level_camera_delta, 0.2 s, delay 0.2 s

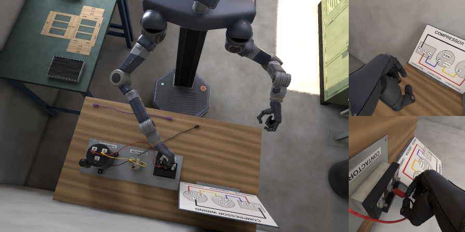R 11 1267 141, -12 43 -89, 99 0 -13, 0, tips 17 36 106, 19 54 108, 7 43 74, -10 40 66, -21 39 60. L 475 1096 325, -62 64 -45, -59 -1 80, 9, tips 17 -29 107, 18 -64 107, 7 -43 74, -10 -40 66, -21 -39 59. Base. Camera 1360, 5 95 32, 100 -5 0

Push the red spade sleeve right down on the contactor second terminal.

R500501499500500500500t500505500i501495499m500500500r500500500l500500500 L500500500500500500501t500500500i500500500m500500500r500500500l501500500 B500500500
